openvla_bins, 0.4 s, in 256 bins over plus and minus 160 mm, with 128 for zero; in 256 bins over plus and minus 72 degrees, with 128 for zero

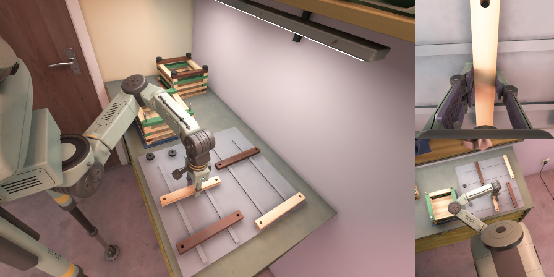R -48 188 724, -10 72 69, 44 65 -61, 29. Base. Camera 674, 10 -72 -69

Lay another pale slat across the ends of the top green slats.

129 83 110 127 135 134 42 128 128 128
